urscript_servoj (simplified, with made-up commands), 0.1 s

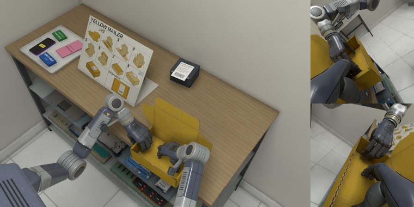R joints 8 61 -38 54 67 -86 -58, 585 -18 886, 0 1 -100, 9 100 1, 82, tips 15 -3 124, 21 93 126, 5 95 125, -12 96 122, -27 97 106. L joints 9 52 -9 64 -130 107 110, 557 122 900, 0 -6 -100, -7 100 -6, 24, tips 15 -27 124, 21 -67 125, 4 -66 125, -13 -67 121, -28 -70 109. Torso joints 532. Base. Camera 96 -355 2011, 48 40 -78, 64 -77 0
right: servoj([0.1372, 1.0693, -0.6604, 0.9381, 1.1640, -1.5061, -1.0111])
right: rq_move(37)
right: set_thumb([0.015, -0.003, 0.124])
right: set_index([0.021, 0.093, 0.126])
right: set_middle([0.005, 0.095, 0.125])
right: set_ring([-0.012, 0.096, 0.122])
right: set_little([-0.027, 0.097, 0.106])
left: servoj([0.1626, 0.9077, -0.1553, 1.1237, -2.2621, 1.8717, 1.9153])
left: rq_move(191)
left: set_thumb([0.015, -0.027, 0.124])
left: set_index([0.021, -0.067, 0.125])
left: set_middle([0.004, -0.066, 0.125])
left: set_ring([-0.013, -0.067, 0.121])
left: set_little([-0.028, -0.070, 0.109])
set_torso([0.532])
set_base([0.000, 0.000, 0.0000])

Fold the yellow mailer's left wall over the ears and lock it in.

right: servoj([0.1331, 1.0559, -0.6688, 0.9197, 1.1547, -1.4957, -1.0224])
right: rq_move(39)
right: set_thumb([0.015, -0.001, 0.125])
right: set_index([0.021, 0.095, 0.126])
right: set_middle([0.004, 0.095, 0.125])
left: servoj([0.2070, 0.9999, -0.2751, 1.1336, -2.1762, 1.8935, 2.0187])
left: rq_move(188)
left: set_middle([0.004, -0.067, 0.125])
set_base([0.000, 0.000, 0.0001])
